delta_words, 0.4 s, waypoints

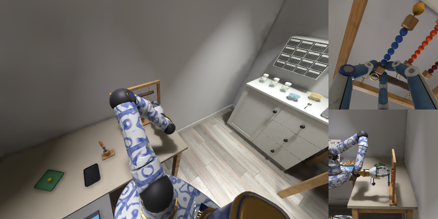R -99 539 649, -51 -2 86, -86 -4 -51, 16, tips 0 -20 147, 11 6 146, -13 7 146. Base. Camera 767, 0 68 73, 100 0 0

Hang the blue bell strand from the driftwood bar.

R left 12 down 2 away 20 tipaway 0 close 15t500510496i492491495m508494495 B501500499
